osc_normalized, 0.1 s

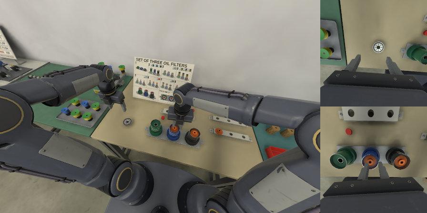R 347 4 125, 0 0 -100, 10 -100 0, 28. L 353 351 151, 0 0 -100, 0 -100 0, 77. Base. Camera 46 21 621, 62 16 -77, 25 -97 0

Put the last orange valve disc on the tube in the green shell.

[0.042, -0.130, 0.003, 0.000, 0.000, 0.000, 0.40, 0.000, 0.000, 0.000, 0.000, 0.000, 0.000, -0.39, 0.000, 0.000, 0.000]
